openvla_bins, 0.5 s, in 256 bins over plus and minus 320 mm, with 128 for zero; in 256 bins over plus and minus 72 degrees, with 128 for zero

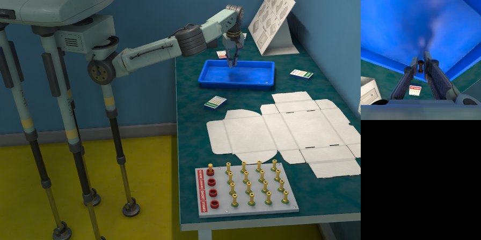R 241 -267 1863, 6 74 67, -96 22 -15, 13. Base. Camera 839, -7 -85 -53

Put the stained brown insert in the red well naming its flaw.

126 142 75 139 127 104 18 128 128 128
